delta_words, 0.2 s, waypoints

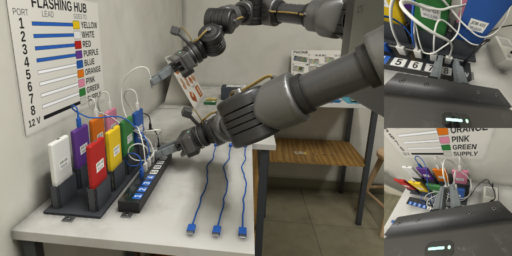R -110 141 1004, -82 54 -19, -23 0 97, 11. L -97 348 952, -89 42 14, 15 1 99, 25. Base. Camera 394, 0 28 96, 100 0 0

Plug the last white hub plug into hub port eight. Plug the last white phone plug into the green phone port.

R right 0 close 11 L right 11 up 7 near 3 tipaway 0 B500500500
